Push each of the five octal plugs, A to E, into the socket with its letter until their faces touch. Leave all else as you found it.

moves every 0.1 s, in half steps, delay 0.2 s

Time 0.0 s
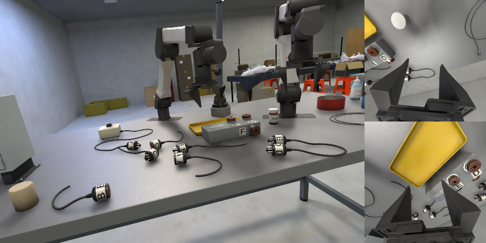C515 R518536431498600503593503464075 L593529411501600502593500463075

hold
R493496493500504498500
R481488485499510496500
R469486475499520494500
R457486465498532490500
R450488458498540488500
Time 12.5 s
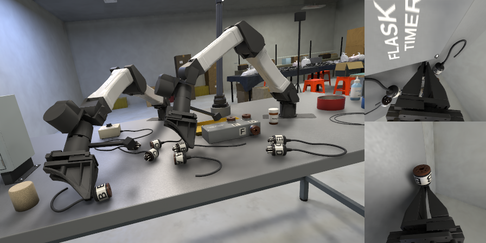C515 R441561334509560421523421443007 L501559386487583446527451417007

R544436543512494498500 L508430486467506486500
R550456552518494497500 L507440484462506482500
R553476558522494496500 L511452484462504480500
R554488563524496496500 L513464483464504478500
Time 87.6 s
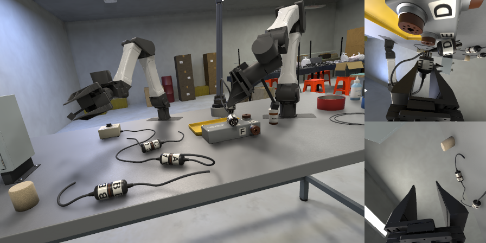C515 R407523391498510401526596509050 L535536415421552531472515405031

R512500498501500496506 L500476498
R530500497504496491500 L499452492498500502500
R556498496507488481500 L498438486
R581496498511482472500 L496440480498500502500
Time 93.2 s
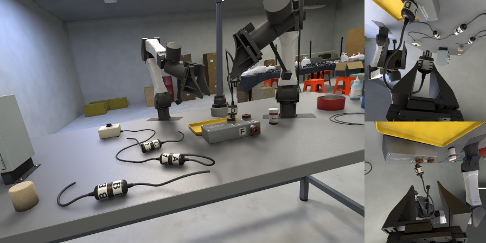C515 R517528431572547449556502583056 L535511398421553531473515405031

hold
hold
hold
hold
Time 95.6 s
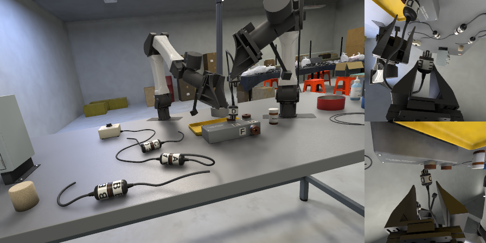C515 R530538413560544434565521573050 L535511398421553531473515405031

R529512466
R520506478
R514504487
hold
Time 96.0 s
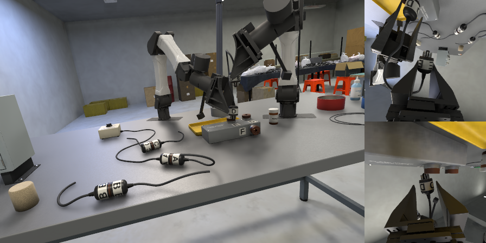C515 R535540407560544434565522573050 L535511398421553531473515405031

R507498495
hold
hold
hold
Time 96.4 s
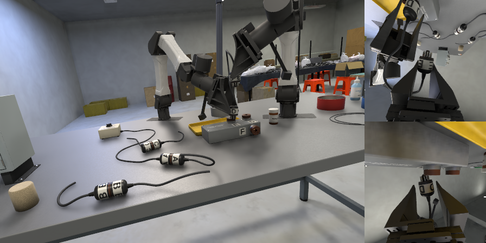C515 R536541406560544434564522573050 L535511398421553531473515405031

R508494497498500498500
R511490494495500497500
R513490494
R511490494
R507492495498500498500
R505496495498500498500
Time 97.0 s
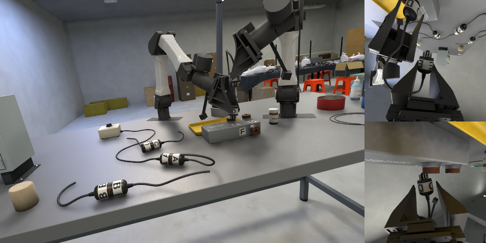C515 R538540406561543433565522573050 L535511398421553531473515405031

R504498497498500498460
R504498497498500498460
R504500499500500500460
R502502500500500500490
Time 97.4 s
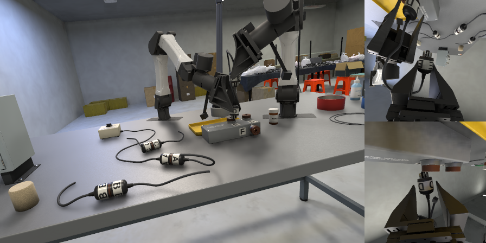C515 R538539405561542433565522573043 L535511398421553531473515405031

R502500502500500500490
R500492500500500500490
R501482504500502500500
R504468511504506499500
R506454519506514497500
R510452531509526496500
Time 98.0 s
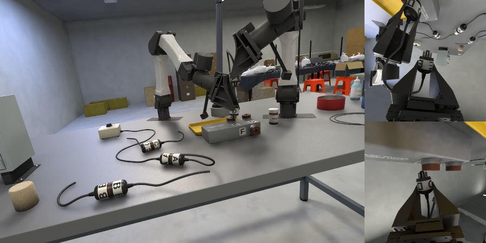C515 R538538406561542433565522573031 L535511398421553531473515405031

R510460545513534494500 L496494501
R510472553513540494500 L497496505
R508482557511544494500 L500500510
R508488557507546495500 L499508518498500502500
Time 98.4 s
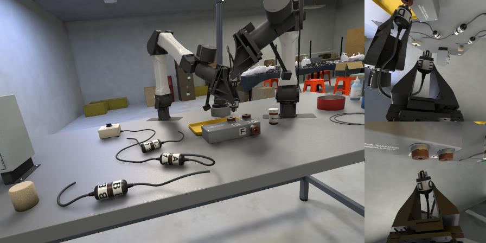C515 R539532412551545427576516563031 L535511398421553531473515405031

R509494559503546493500 L499516529
R508498557499544492500 L497530539498502502500
R510502555495540493500 L496544547
R508502545493532493500 L497560553500502502500
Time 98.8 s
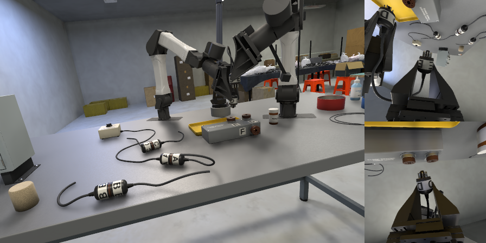C515 R540532422532548418590512542031 L535513401421552531473515405031

R506504531495520495500 L498570555500502502500
R503504518498510498500 L497576549500502502500
L496578543500502502500
L497570531
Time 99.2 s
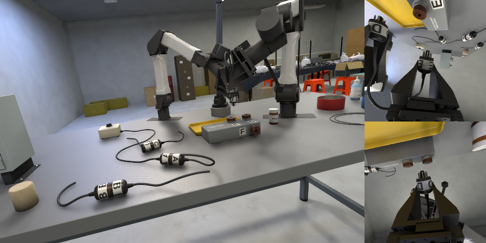C515 R541531428520544413596509526031 L535522409421552532472515405031

L499556518500500500500
L499536508500500500500
L501518504
L500510502
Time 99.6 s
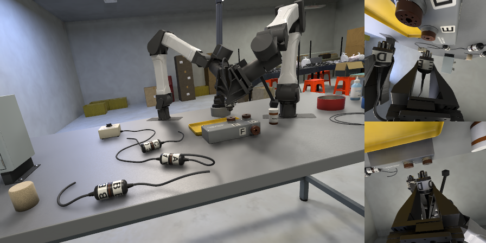C515 R541532429518544412596509525031 L534535415421551533471516406031

L501506504
hold
hold
hold
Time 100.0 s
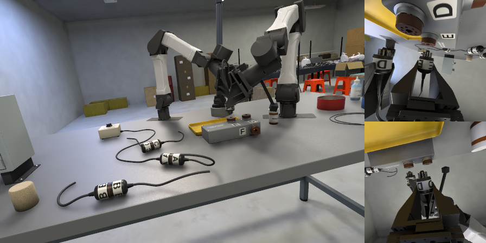C515 R541532429518544412596509525031 L535537415421551533470516406031

L500502502
L502504502498498500500
L504508501
L505510503
L502512502500500500500
L502516502
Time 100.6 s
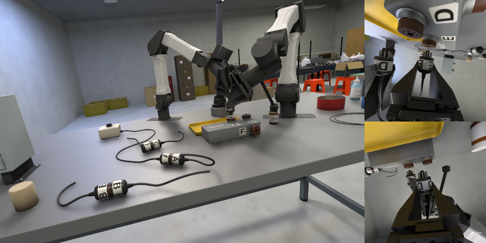C515 R541532429518544412596509525031 L535538415420551533471516405031

L499512496
L499508494
L500506498500500498500
L501508506
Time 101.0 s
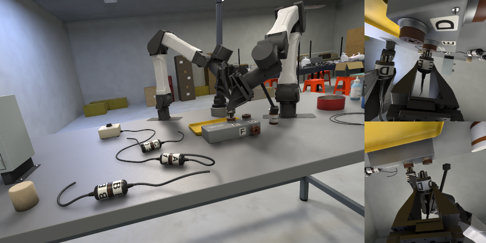C515 R541532429518544412596509525031 L535540416420551533471516405031

L505510507
L510510508
L513510506503500495500
L511512504
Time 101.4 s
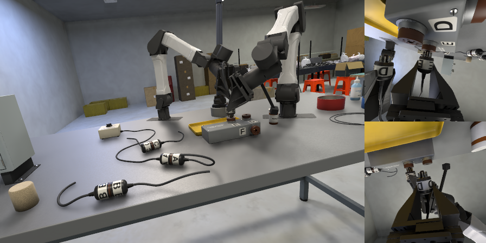C515 R541532429518544412596509525031 L535540416420551532471515405031

L509514503
L507518503506498491500
L508520509508502490500
L512522512508504488500
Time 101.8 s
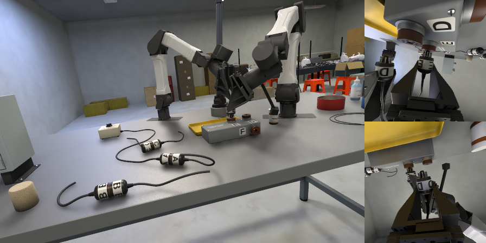C515 R541532429518544412596509525031 L535540415420550532470514405031

L516524509506494487500
L520528509505486485500
L522532510505490485500
L524532510507498484500
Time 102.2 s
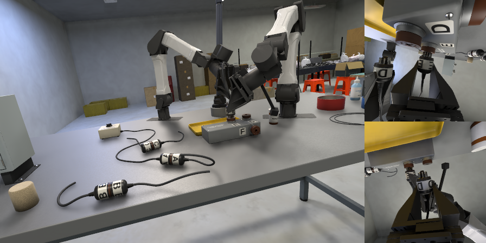C515 R541532429518544412596509525031 L535541415421551534470516406031

L522528510
L518526511508500486500
L518524511
hold
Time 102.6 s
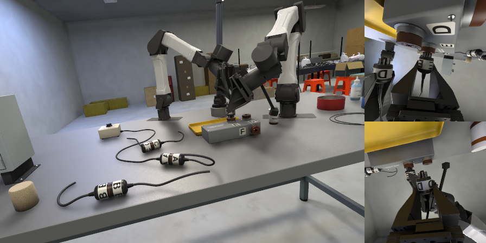C515 R541532429518544412596509525031 L535541415420551532472515405031

hold
L533554514512496476500
L546580520514494465500
L561596526513494457500
L575608531511492449500
L588622539516490444500
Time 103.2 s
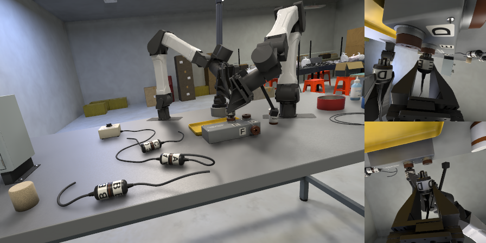C515 R541532429518544412596509525031 L535542415421552532472515405031

L602634547523488437500
L616642556532488427500
L629646562536488416500
L644652568536490404500
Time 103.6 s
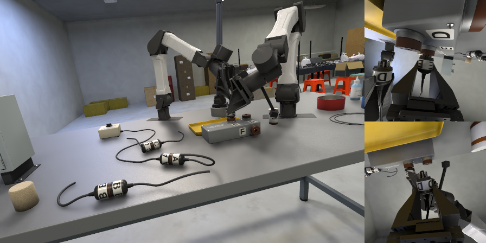C515 R541532429518544412596509525031 L536544415421553531473515405031

L662660577533492392500
L669660579529494389500
L675656578525494388500
L679658582523494390500
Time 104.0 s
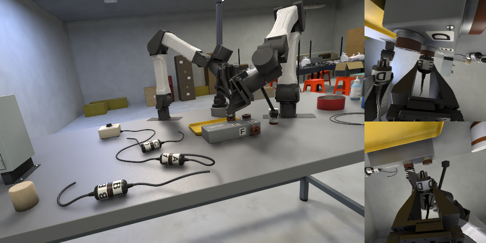C515 R541532429518544412596509525031 L536545415423554532474519405031

L682662583523492392500
L684664587528490395500
L685664591534488394500
L688664594539488389500
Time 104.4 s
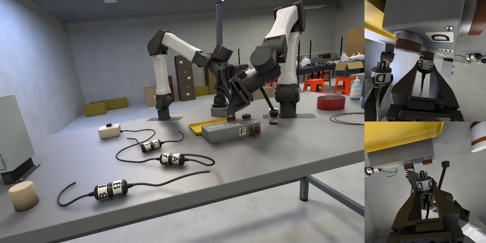C515 R541532429518544412596509525031 L536546415423556531474517405031

L690664598542490383500
L693664599
L690662596540490385500
L672652589536492396500
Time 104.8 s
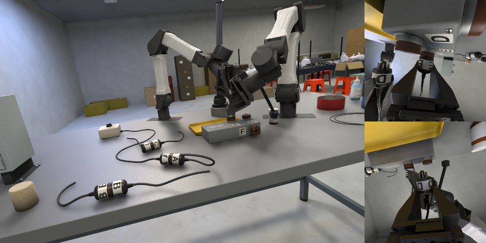C515 R541532429518544412596509525031 L537546415422555531474517405031

L652640578534492407500
L632628568530492417500
L612616557526492428500
L594600546522492439500
L580588536517492450500
L562572527515494461500
L547558522513496469500
L531542517508498478500
L518522509504500489500
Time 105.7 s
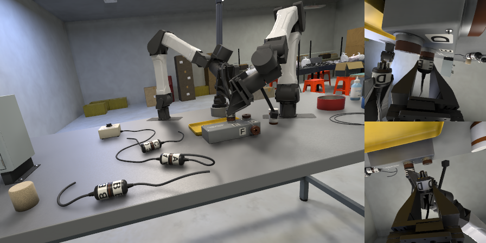C515 R541532429518544412596509525031 L536544415421552532473516405031

L504502499500502500500
L491486496496504509500
L489484494
hold
L497496492496500503500
L501506496498500498500
L502506498498500498500
hold
L502506498
hold
L502506498500500498516
hold
L502506498
hold
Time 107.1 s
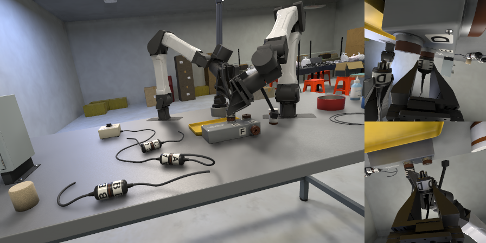C515 R541532429518545412596509525031 L535543415421551533471516406042

L504502497
L511490492498500500500
L520476486498500502500
L534466476
